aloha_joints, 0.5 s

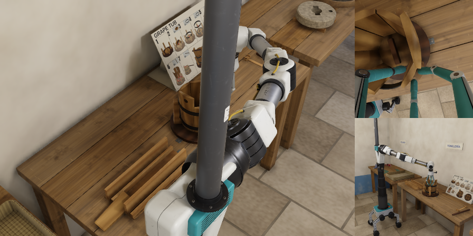R joints 50 77 -64 41 -77 73 -85, 437 -743 172, 9 9 -99, -72 -68 -13, 26, tips 0 -26 199, 14 8 199, -13 8 198. Torso joints 526. Base. Camera -342 459 1459, 46 -54 -71, -76 -65 0
[0.864, 1.342, -1.121, 0.710, -1.351, 1.279, -1.478, 0.15, 0.000, -0.026, 0.199, 0.014, 0.008, 0.199, -0.013, 0.008, 0.198, 0.526, 0.000, 0.000, 0.000]

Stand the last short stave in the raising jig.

[0.878, 1.370, -1.117, 0.752, -1.361, 1.294, -1.459, 0.19, 0.000, -0.024, 0.200, 0.020, 0.011, 0.199, -0.020, 0.011, 0.199, 0.526, 0.000, 0.000, 0.000]
